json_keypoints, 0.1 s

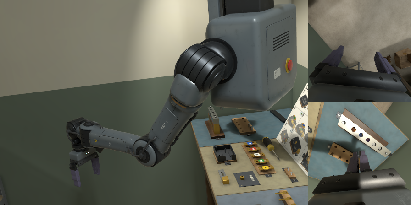R 442 -606 141, 0 -1 -100, 99 -14 0, 10. L 609 221 94, 0 0 -100, 0 100 0, 94. Camera -462 1088 777, 60 -75 -29, -80 -59 -12
{"right": {"points": [441.8, -605.3, 260.8, 426.8, -603.9, 140.8, 456.9, -608.0, 140.8]}, "left": {"points": [608.6, 220.9, 214.3, 608.6, 278.1, 94.4, 608.6, 164.1, 94.2]}}

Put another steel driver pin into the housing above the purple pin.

{"right": {"points": [469.9, -584.5, 262.8, 459.9, -583.5, 142.7, 480.2, -586.2, 142.8]}, "left": {"points": [608.8, 221.3, 214.5, 608.8, 278.4, 94.6, 608.9, 164.4, 94.4]}}
